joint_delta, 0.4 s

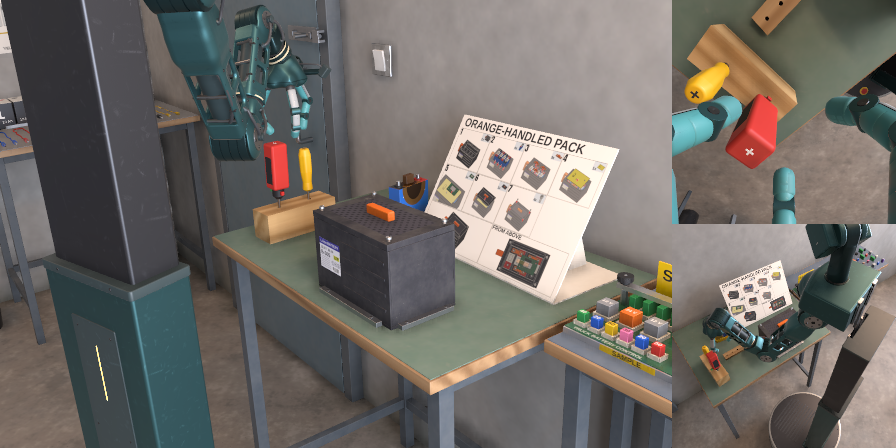R joints -28 24 119 -19 -107 -163, 465 162 270, 0 -1 -100, -100 2 0, 69, tips 0 -44 152, 37 21 152, -37 21 152. Torso joints 822. Base. Camera -684 -940 630, 71 61 -35, 63 -77 -7

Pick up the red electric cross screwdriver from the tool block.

R450539426570552455501t500501500i500500500m500500500 B500500500
